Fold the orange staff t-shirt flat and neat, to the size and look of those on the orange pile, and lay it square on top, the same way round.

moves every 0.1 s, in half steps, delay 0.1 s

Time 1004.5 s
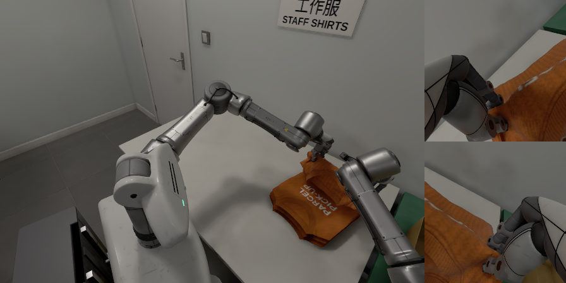C539 R634654367502600501587498550007t515529634i525551635m508553636r488553632e601633269 L609654410503600501413503450007t515471634i525449635m506446637r488447632e502592430

R478520488492500514500t506543481 L478520488492502514500t506457481
R480518487492500514500t506543481 L480520489492500514500t506457481
R482518489494502511500t506543481 L480518489494500511500t506457481
R482516491494500511500t506543481 L482516489494500511500t506457481
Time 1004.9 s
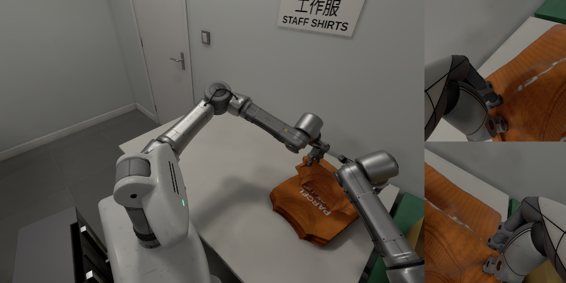C539 R629659365493600496586508550007t515529634i525551635m508553636r488553632e601634269 L605659407494600496414492450007t515471634i525449635m506446636r488447632e502593430

R484514491494500511500t506543481 L482514491494500511500t506457481
R484512491493500509500t506543481 L486512492494500511500t506457481
R486512492495500509500t506543481 L486512492495502509500t506457481
R487510494495500509500t506543481 L486510492495502509500t506457481
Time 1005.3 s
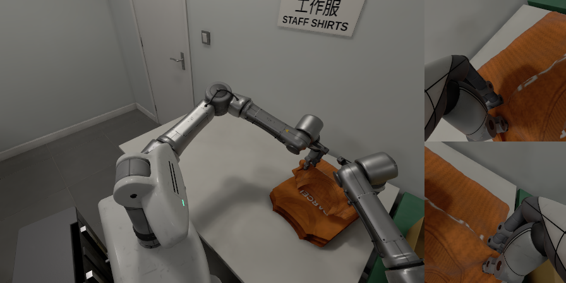C539 R626662363486599492586516549007t515529634i525551635m508553636r488553632e601635269 L601662405486599492415484451007t515471634i525449635m506446636r488447632e503594430

R489510494495500507500t506543481 L487510494495500507500t506457481
R491508493495500507500t506543481 L489508494495500507500t506457481
R491508493495500507500t506543481 L491510495495500507500t506457481
R491508495495502507500t506543481 L493508495497500507500t506457481
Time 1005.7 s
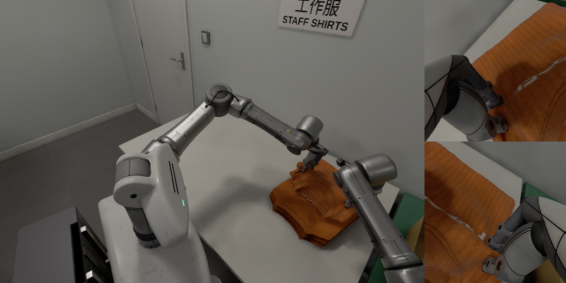C539 R624665361481597489584522549006t515529634i525551634m508553636r488553632e601636269 L599665404481598489415478452007t515471634i525449635m506447636r488447632e503595430

R491508495497502507500t506543481 L491508495497500507500t506457481
R493504497497500507500t506543481 L493504495497500507500t506457481
R495500497t506543481 Lt506457481
Rt506543481 Lt506457481
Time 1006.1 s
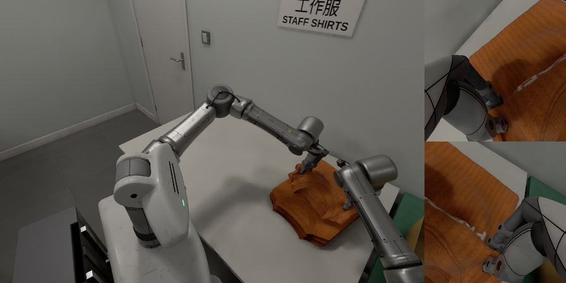C539 R622666360476596487583527548006t515529634i525551634m508553636r488553632e601636269 L598666403476596487417473452007t515471634i525449635m506447636r488447632e504596429

Rt506543481 L496498501t506457481
Rt506543481 Lt506457481
Rt506543481 Lt506457481
Rt506543481 Lt506457481
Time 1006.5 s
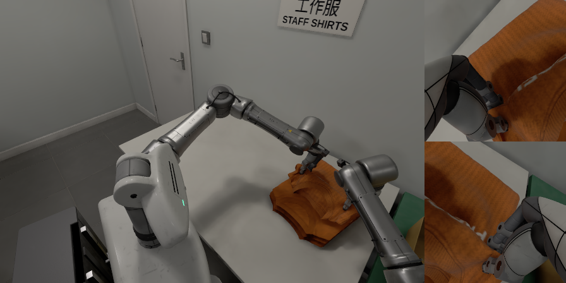C539 R622666360476596486583528548006t515529634i525551634m508553636r488553632e601636270 L598666403476596486417472452007t515471634i525449635m506447636r488447632e505596429

Rt506543481 Lt506457481
Rt506543481 Lt506457481
Rt506543481 Lt506457481
Rt506543481 Lt506457481
Rt506543481 Lt506457481
Rt506543481 Lt506457481
Rt506543481 Lt506457481
Rt506543481 Lt506457481
Rt506543481 Lt506457481
Rt506543481 Lt506457481
Rt506543481 Lt506457481
Rt506543481 Lt506457481
Rt506543481 Lt506457481
Rt506543481 Lt506457481
Rt506543481 Lt506457481
Rt506543481 Lt506457481
Rt506543481 Lt506457481
Rt506543481 Lt506457481
Rt506543481 Lt506457481
R498498500498500502500t506543481 L498498498498502502500t506457481
R498498500497498505500t506543481 L498498498497504505500t506457481
R498500500495496507500t506543481 L498500500495504507500t506457481
R498500498493496507500t506543481 L496500501495504509500t506457481
R496500499493496509500t506543481 L496500501496506511500t506457481
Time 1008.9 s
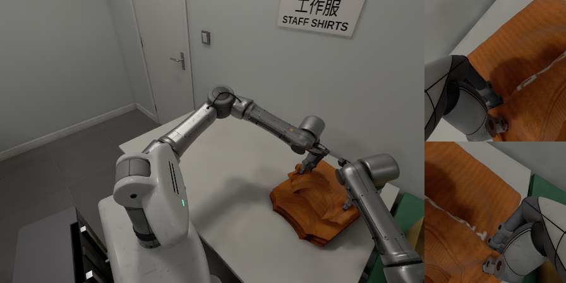C539 R622667360473595484582531549006t515529634i525551634m508553636r488553632e601636271 L598667403473595485417469454007t515471634i525449635m506447636r488447632e505596429

R496498499494494511500t506543481 L496500501494506511500t506457481
R498498498492494512500t506543481 L496500499494506513500t506457481e520508484
R500500498490494512500t506543481 L498500498494506513500t506457481
R498500498490492512500t506543481 L498498500494508513500t506457481
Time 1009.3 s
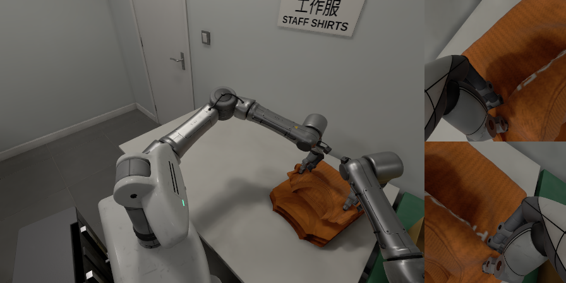C539 R622667360467592478577539550006t515529634i525551634m508553636r488552632e600634274 L597667403465592483418461458007t515471634i525449635m506447636r488448632e508597427

R496500499492492512500t506543481 L496500501492508514500t506457481
R498498498492494512500t506543481 L496500499492508514500t506457481
R498500498492494512500t506543481 L496500499494506513500t506457481
R496500499492494512500t506543481e496486523 L496500499494506513500t506457481
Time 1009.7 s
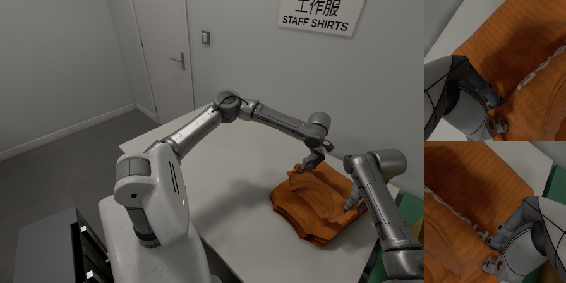C539 R621667359461587471571549551006t515529634i525550634m508553636r488552632e600633278 L596667403455587480420451465007t515471634i525449635m506447636r488448632e511599424

R496500499494494511500t506543481e497482521 L496500499494506511500t506457481
R498498498495496509500t506543481e499478518 L496500499495506509500t506457481
R498500498495496507500t506543481 L496500499497504509500t506457481
Rt506543481e498486513 L496498501497502507500t506457481
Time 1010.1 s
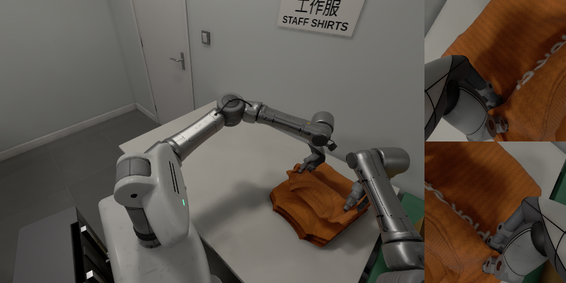C539 R621668359455582465565557551006t515529634i525550634m508553636r488552632e600630281 L596667402448583479423444470007t515471634i525449635m506447636r488448632e514601422

R498498498498498502500t506543481 Lt506457481
Rt506543481 Lt506457481
Rt506543481 Lt506457481
Rt506543481 Lt506457481
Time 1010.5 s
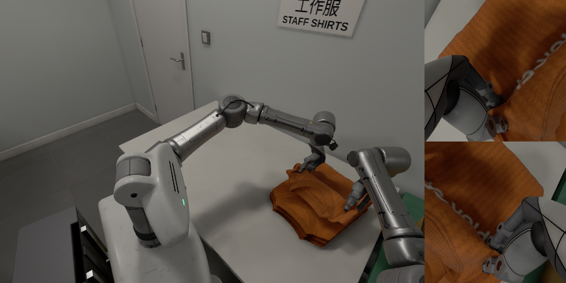C539 R621667359454581463563559551006t515529634i525550634m508552635r488552632e599627281 L596667403446581479424441471007t515471634i525449635m506447636r488448632e515602421

Rt506543481 Lt506457481
Rt506543481 Lt506457481
Rt506543481 L496498501t506457481
Rt506543481 Lt506457481
Rt506543481 Lt506457481
Rt506543481 Lt506457481
Rt506543481 Lt506457481
Rt506543481 Lt506457481
Rt506543481 Lt506457481
Rt506543481 Lt506457481
Rt506543481 Lt506457481
Rt506543481 Lt506457481
Rt506543481 Lt506457481
Rt506543481 Lt506457481
Rt506543481 Lt506457481
Rt506543481 Lt506457481
Rt506543481 Lt506457481
Rt506543481 Lt506457481
Rt506543481 Lt506457481
Rt506543481 Lt506457481
Rt506543481 Lt506457481
Rt506543481 Lt506457481
Rt506543481 Lt506457481
R496498499t506543481 Lt506457481
R496502499t506543481 L496502499t506457481
R495506497t506543481 L493506497t506457481
R495508497t506543481 L493510497t506457481
R495508497t506543481 L493510497t506457481
